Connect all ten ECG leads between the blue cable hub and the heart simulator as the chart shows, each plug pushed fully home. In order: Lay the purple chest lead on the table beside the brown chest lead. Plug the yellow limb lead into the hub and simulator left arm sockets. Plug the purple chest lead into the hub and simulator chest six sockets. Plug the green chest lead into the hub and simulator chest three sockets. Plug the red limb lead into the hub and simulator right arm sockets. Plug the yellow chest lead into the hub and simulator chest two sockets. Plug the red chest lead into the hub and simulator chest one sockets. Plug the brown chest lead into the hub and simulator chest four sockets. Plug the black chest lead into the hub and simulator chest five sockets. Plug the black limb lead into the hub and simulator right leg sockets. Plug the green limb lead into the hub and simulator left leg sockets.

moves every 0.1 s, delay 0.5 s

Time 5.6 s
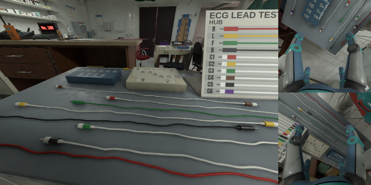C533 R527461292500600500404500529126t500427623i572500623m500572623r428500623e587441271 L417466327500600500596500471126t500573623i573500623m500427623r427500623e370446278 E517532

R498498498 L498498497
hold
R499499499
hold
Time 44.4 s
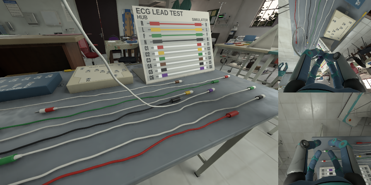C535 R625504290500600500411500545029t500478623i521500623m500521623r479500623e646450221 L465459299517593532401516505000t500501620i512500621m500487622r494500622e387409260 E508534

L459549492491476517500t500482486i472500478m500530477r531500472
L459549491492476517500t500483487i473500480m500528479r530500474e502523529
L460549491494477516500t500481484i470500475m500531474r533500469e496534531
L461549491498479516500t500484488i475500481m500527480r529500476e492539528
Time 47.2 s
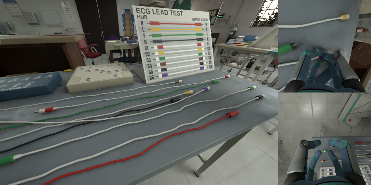C535 R625504290500600500411500545029t500478623i521500623m500521623r479500623e646450220 L400541285440579488459456420000t500501620i512500621m500487622r494500622e378450283 E508534

L502481500t500514503i510500502m500490502
L511474504i506500501m500494501
L521470509i502500500m500498500
L525472516
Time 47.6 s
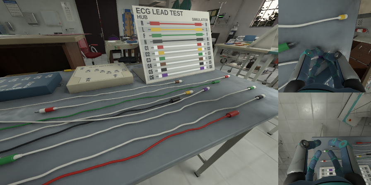C535 R625504290500600500411500545029t500478623i521500623m500521623r479500623e646450220 L399540285440579488459456420004t500505620i513500621m500487622r492500622e377450281 E508534

L523478519i499500500
L514487512
hold
hold
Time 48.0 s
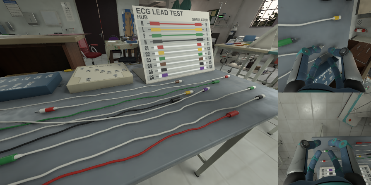C535 R625503290500600500411500545029t500478623i521500623m500521623r479500623e646450221 L402531286440579488459457420029t500521623i522500623m500478623r480500623e377446280 E508534

L499498499
hold
L500498500 B500500499
B500500490
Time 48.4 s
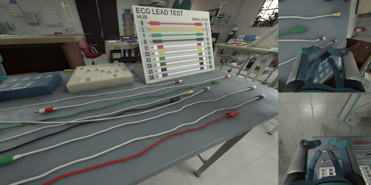C535 R625504290500600500411500545029t500478623i521500623m500521623r479500623e646450220 L410524292440579488459456420029t500521623i522500623m500478623r479500623e383442284 E508534

B499500472
R501498498 B498500454
R501498497 L501498499 B497498445
B497497447
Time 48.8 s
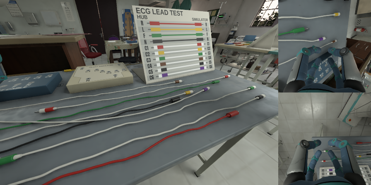C535 R625504290500600500411500545029t500478623i521500623m500521623r479500623e646450220 L409524292440579488459456420029t500521623i521500623m500478623r479500623e383442284 E508534

R500499500 B498495454
B499494470
hold
R498498501 L498499498
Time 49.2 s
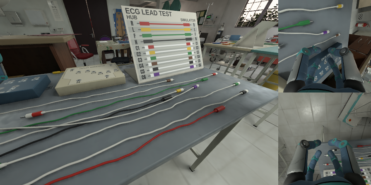C535 R625503290500600500411500545029t500478623i521500623m500521623r479500623e646450223 L410524292440579488459456420029t500521623i521500623m500478623r479500623e382442282 E508534

hold
hold
hold
hold
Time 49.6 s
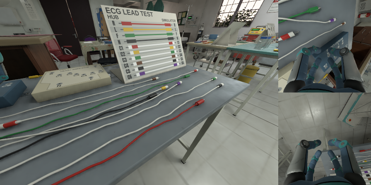C535 R625504289499600500411500545029t500478623i521500623m500521623r479500623e646449220 L410524292440579488459456420029t500521623i521500623m500478623r479500623e383442284 E508534

L500498499
hold
hold
L496496513500499500500 B500500500
